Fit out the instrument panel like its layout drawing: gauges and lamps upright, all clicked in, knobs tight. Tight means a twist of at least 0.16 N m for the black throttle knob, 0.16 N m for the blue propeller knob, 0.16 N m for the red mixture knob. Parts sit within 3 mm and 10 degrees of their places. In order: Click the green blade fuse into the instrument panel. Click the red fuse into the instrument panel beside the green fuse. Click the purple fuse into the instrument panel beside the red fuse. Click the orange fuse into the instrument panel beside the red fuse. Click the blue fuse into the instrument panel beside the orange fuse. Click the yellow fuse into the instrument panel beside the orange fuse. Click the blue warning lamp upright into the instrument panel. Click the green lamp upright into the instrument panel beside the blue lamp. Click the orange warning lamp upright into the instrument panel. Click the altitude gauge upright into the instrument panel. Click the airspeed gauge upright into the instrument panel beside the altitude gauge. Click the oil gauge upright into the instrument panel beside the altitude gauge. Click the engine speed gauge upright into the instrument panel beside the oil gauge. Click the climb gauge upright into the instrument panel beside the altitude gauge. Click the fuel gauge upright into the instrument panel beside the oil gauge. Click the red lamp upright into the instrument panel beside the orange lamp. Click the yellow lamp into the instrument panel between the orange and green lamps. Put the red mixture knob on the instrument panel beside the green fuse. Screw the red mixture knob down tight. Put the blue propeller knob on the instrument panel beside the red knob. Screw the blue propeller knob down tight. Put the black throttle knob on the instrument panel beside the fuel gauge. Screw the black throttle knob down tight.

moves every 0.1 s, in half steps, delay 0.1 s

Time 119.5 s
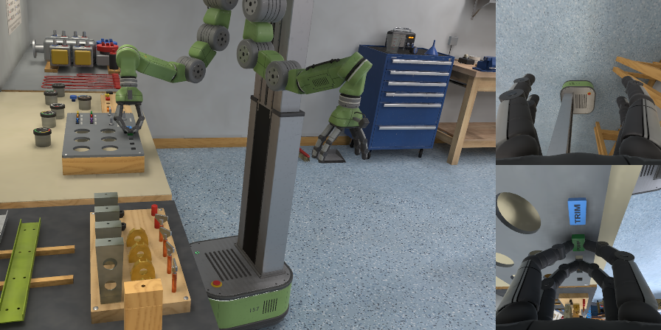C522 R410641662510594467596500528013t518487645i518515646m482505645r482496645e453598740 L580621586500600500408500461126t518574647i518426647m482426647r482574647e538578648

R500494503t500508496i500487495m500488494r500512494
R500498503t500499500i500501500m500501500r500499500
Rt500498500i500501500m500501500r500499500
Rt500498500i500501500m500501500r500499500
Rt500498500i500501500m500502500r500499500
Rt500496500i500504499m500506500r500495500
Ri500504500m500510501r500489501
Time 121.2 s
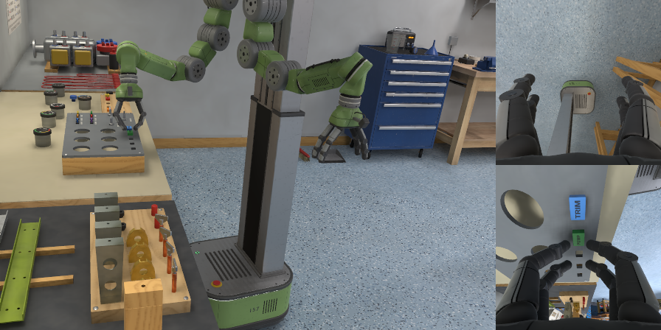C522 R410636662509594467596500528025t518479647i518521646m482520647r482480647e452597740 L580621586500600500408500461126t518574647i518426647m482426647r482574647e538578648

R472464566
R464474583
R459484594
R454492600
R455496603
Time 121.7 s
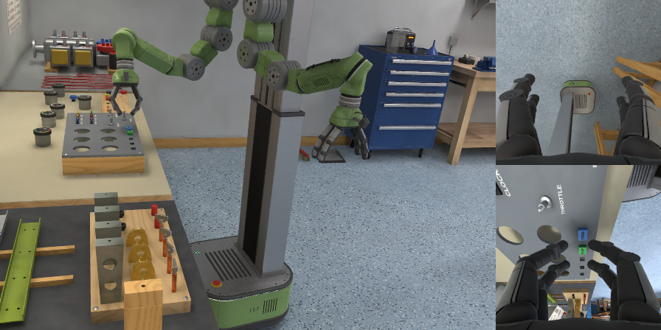C522 R401628682509594467596500528029t518477647i518523646m482522647r482478647e451597749 L580621586500600500408500461126t518574647i518426647m482426647r482574647e538578648

R455498603
R455500603
R456502604
R455500606
R455502606
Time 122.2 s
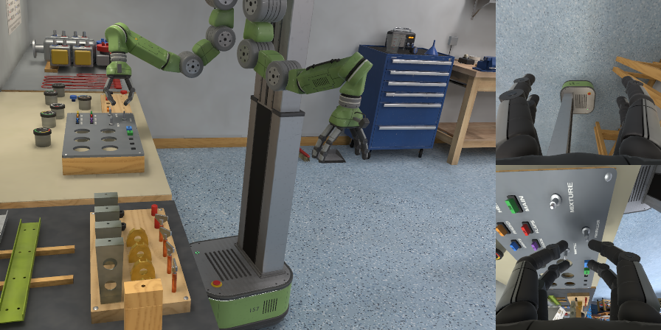C522 R387628713510594467596500528029t518477647i518523646m482522647r482478647e449596758 L580621586500600500408500461126t518574647i518426647m482426647r482574647e538578648

R455500603
R455500603
R455502603
R455506603
R456518602
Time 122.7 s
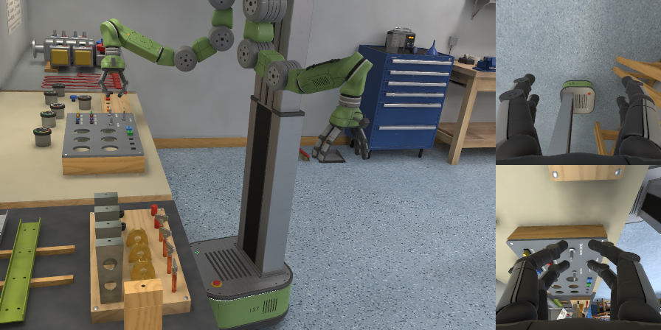C522 R376628737510594467596500528029t518477647i518523646m482522647r482478647e442591766 L580621586500600500408500461126t518574647i518426647m482426647r482574647e538578648

R459528594
R469542574
R479548549
R491544526502500501500
R497532510
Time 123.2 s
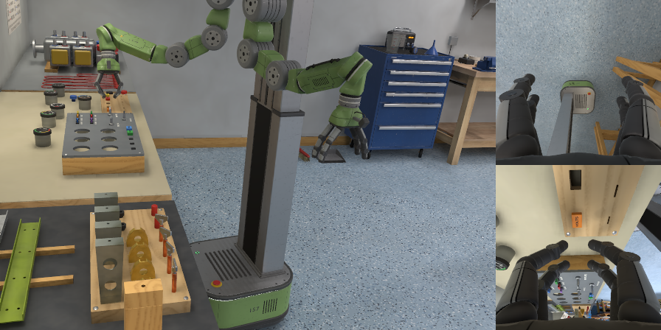C522 R367639757510594467596499528029t518477647i518523646m482522647r482478647e437591771 L580620587500600500408500461126t518574647i518426647m482426647r482574647e538578648

R500520503
R502510501
R503506500
R502502501
hold
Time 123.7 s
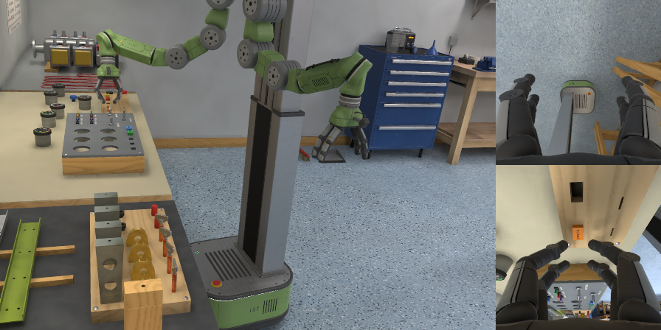C522 R367643757510594467596500528029t518477647i518523646m482522647r482478647e437593771 L580621586500600500408500461126t518574647i518426647m482426647r482574647e538578648

hold
R502500501
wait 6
R503512500
R503524500
R502528501
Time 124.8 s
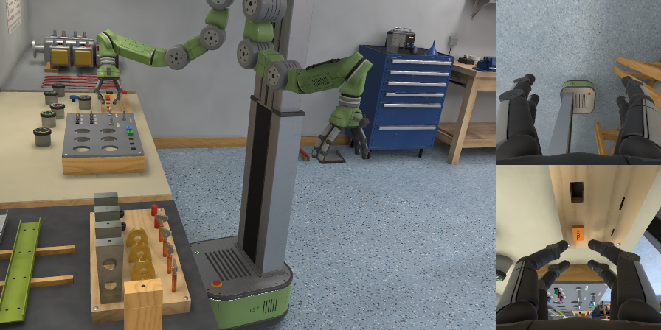C522 R367646757510594467596500528029t518477647i518523646m482522647r482478647e437593771 L580621586500600500408500461126t518574647i518426647m482426647r482574647e538578648

R502524501
R502518501
R500508503
hold
R502500501
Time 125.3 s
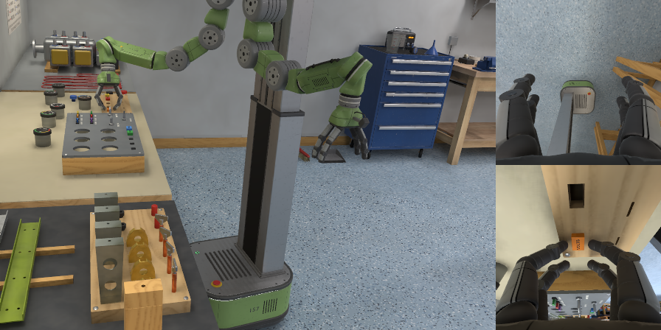C522 R367650757510594467596500528029t518477647i518523646m482522647r482478647e438594771 L580621586500600500408500461126t518574647i518426647m482426647r482574647e538578648

R502500501t500503500i500498500m500497500r500503500
Rt500505500i500496500m500495500r500505500
R502502501t500505500i500496500r500505500
Rt500505500i500496500m500495500r500506500
Rt500505500i500496500m500495500r500506500
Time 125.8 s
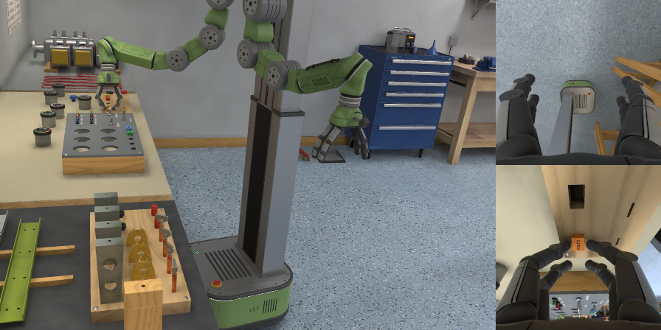C522 R367650757510594468596500528019t518483647i518518646m482517647r482484647e438595771 L580621586500600500408500461126t518574647i518426647m482426647r482574647e538578648

Rt500505500i500496500m500495500r500506500
Rt500506500i500495500m500495500r500506500
Rt500500499i500501500m500495500r500506500
Rt500500499m500495500r500506500
Rm500495500r500506500
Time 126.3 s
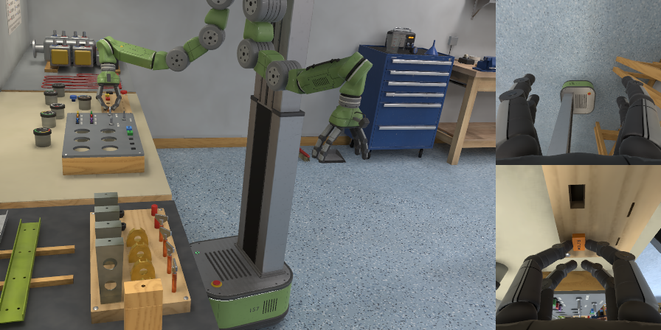C522 R367650757510594468596500528017t518485647i518518646m482509647r482493647e438595771 L580621586500600500408500461126t518574647i518426647m482426647r482574647e538578648

Rm500495500
Rt500507498i500490497m500490496r500510495
Rt500522489i500469485m500471481r500530480
Rt500534479i500454468m500457463r500544462
Rt500536475i500451462m500454457r500546456
Rt500531480i500456469m500459466r500542464
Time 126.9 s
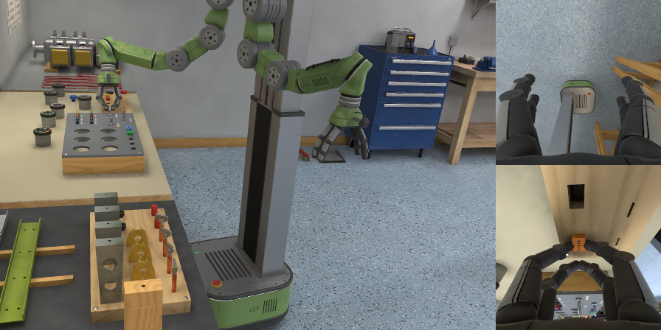C522 R367650757510594468596500528012t518488645i518515645m482505645r482496645e438595771 L580621586500600500408500461126t518574647i518426647m482426647r482574647e538578648

Rt501525486i500463478m500466476r500536474
Rt501519491i500470485m500473483r500528482
Rt500516493i500474488m500477486r500525485
R502498501
R502490501t500521490i500469484m500471482r500530481
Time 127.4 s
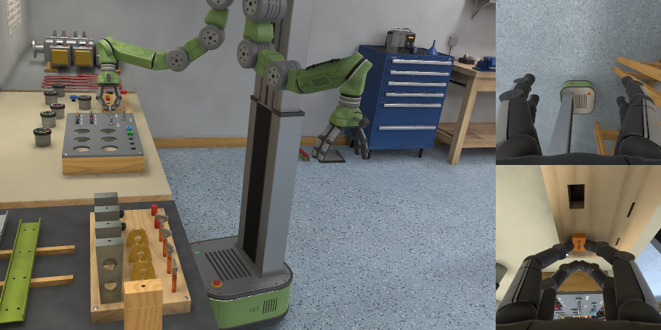C522 R367650757510594468596500528013t518487646i518516646m482506645r482496646e438595771 L580621586500600500408500461126t518574647i518426647m482426647r482574647e538578648

R500480503t500518492i500474488m500476486r500525485
R500466503
R502456501
R504446495
R507438487
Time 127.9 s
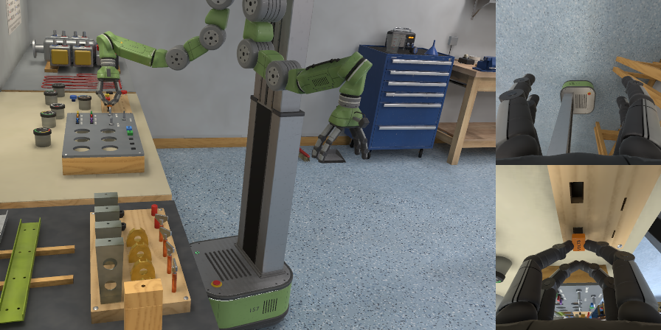C522 R367642757509594468596500528013t518487646i518516646m482506645r482496646e437592771 L580621587500600500408500461126t518574647i518426647m482426647r482574647e538578648

R515434469t500522489i500469484m500471482r500530481
R525438449t500525486i500464479m500466477r500534475
R532450429t500529483i500460474m500462472r500538470
R537464415t500532480i500456470m500459467r500542465
R540478411t500534477i500452464m500456461r500545459
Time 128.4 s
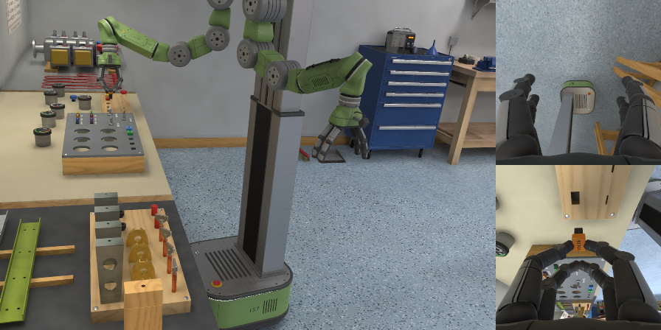C522 R374626741509594468596500528012t518488646i518516646m482506645r482497645e442589766 L580621586500600500408500461126t518574647i518426647m482426647r482574647e538578648

R540486408t500535476i500451462m500454459r500546457
R540494408
R540498408498502499500
R541500409
R543498407t501533479i500453465m500456463r500544461
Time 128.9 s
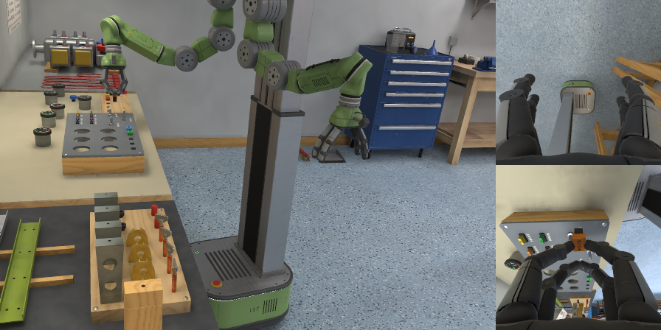C522 R384624718509594468596500527012t518488645i518516646m482505645r482497645e447593758 L580621586500600500408500461126t518574647i518426647m482426647r482574647e538578648

R540498408i500452464m500456462r500544460
R540500408t500534477i500451462m500455459r500546457
R541500409
R541498409
R541498409
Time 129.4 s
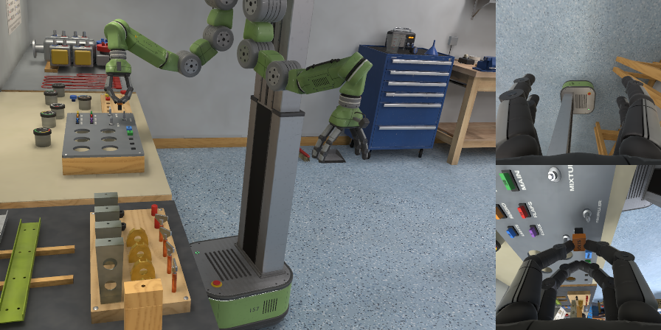C522 R396624689509594468596500527012t518488645i518516646m482505645r482497645e448596748 L580621586500600500408500461126t518574647i518426647m482426647r482574647e538578648

R539498409
R540498408
R541498409497502500500
R541498409
R540500411
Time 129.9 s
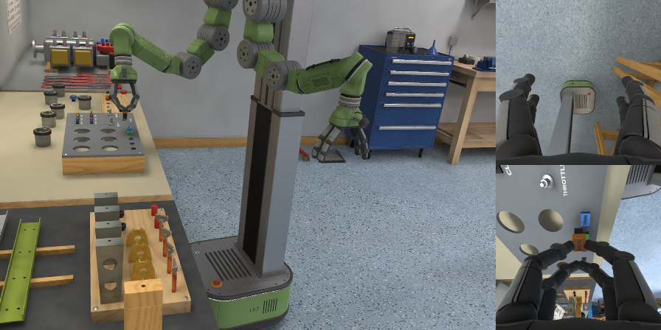C522 R407624663509594468596500527012t518488645i518516646m482505645r482497645e449594736 L580621586500600500408500461126t518574647i518426647m482426647r482574647e538578648

R539504409
R537510411
R532516425
R526522444
R515524469
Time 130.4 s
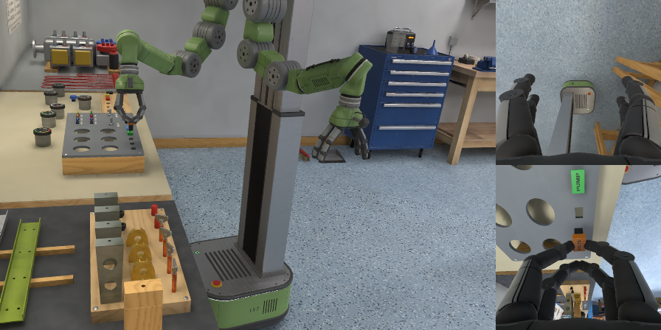C522 R416628640510594468596499527012t518488645i518516646m482505645r482497645e450590724 L580621586500600500408500461126t518574647i518426647m482426647r482574647e538578648

R505524489
R501516498t500532480i500453465m500456463r500544461
R500510503t500527485i500458473m500462472r500538470
R500504503t501522489i500465480m500469479r500532478
R500502503t501516493i500473487m500476486r500524485
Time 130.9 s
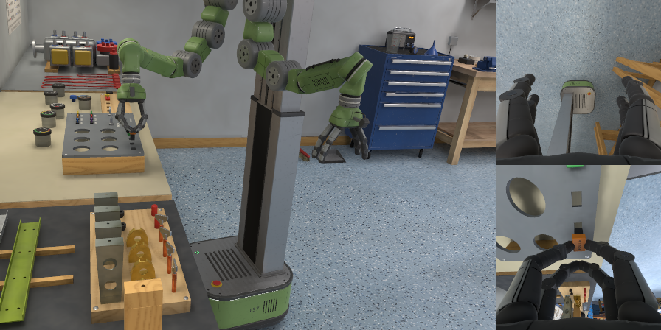C522 R417632638509594467596500527012t518488646i518516646m482506645r482497645e450590723 L580621586500600500408500461126t518574647i518426647m482426647r482574647e538578648

hold
hold
hold
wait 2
R499498504
hold
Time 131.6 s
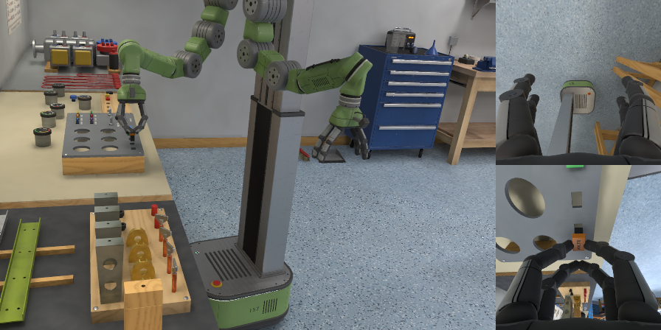C522 R417632638509594467596500527013t519487646i518515646m482506645r482496646e450590724 L580621586500600500408500461126t518574647i518426647m482426647r482574647e538578648

hold
hold
R502504504500498500500
R502512504500494500500
R500514503
R500514503
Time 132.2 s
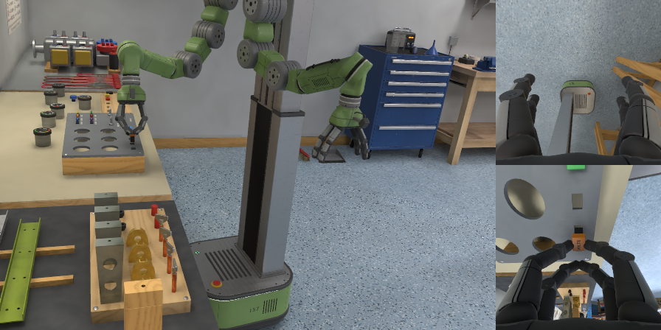C522 R417634639510594467596500529013t519487646i518515646m482506645r482496646e450591724 L580621586500600500408500461126t518574647i518426647m482426647r482574647e538578648

R502516504
R503514502
hold
R500500503
Ri501474487
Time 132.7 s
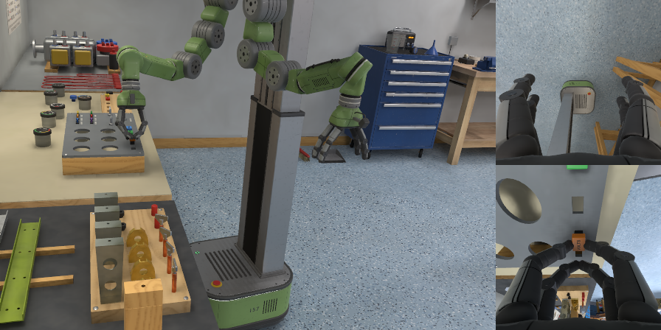C522 R417637638510594467596500529013t519487646i518515646m482506645r482496646e450591724 L580621586500600500408500461126t518574647i518426647m482426647r482574647e538578648

hold
R500500503
R500506503t499517492i501474487
R500512503t499513494i501480491m500481490r500519489
R502512504t500505498i500493498m500493497r500507497
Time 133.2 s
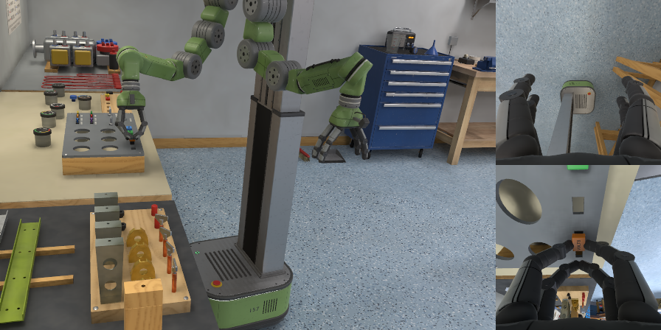C522 R417639639510594467596500529013t518487646i518516646m482506645r482496646e450592724 L580621586500600500408500461126t518574647i518426647m482426647r482574647e538578648

R502506504t501500500i500501500m500501500r500499500
R500502503t501499500i500501500m500501500
R500500503t500498500i500501500m500501500r500499500
Rt500498500i500501500m500502500r500498500
Rt500495500i500505500m500506500r500494500
